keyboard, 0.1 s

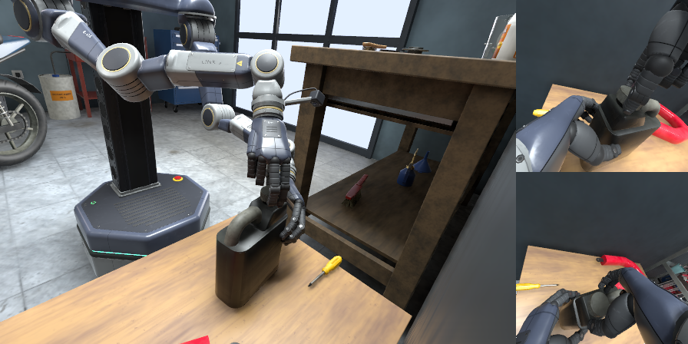R 50 248 435, 0 100 0, 10 0 -100, 58, tips 15 10 125, 24 83 125, 7 83 125, -10 40 66, -22 39 60. L 54 344 448, -57 49 -66, -75 2 66, 63, tips 25 -10 125, 23 -89 125, 5 -88 125, -13 -88 121, -27 -83 109. Camera 453, 4 43 90, 100 -8 0

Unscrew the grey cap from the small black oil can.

L> x15 thumb 0 -1 -1 ring 0 1 0
